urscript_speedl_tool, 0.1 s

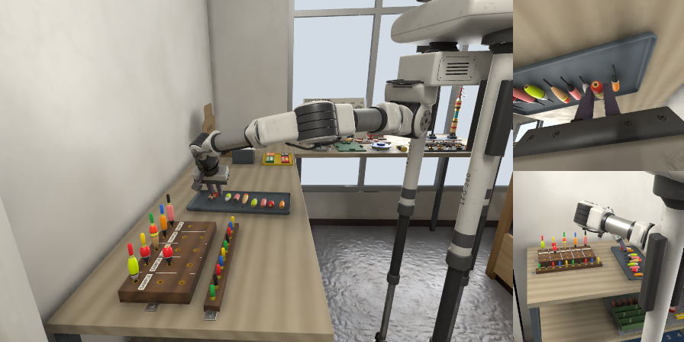R -151 403 962, 5 87 49, -99 -2 14, 18. Base. Camera 457, -1 32 95, 100 2 0

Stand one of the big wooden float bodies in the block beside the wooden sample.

speedl(in_tool([0.096, 0.001, -0.089, -0.03, 0.67, 0.29]), a=5)
rq_move(223)
set_base([0.000, 0.000, 0.00])
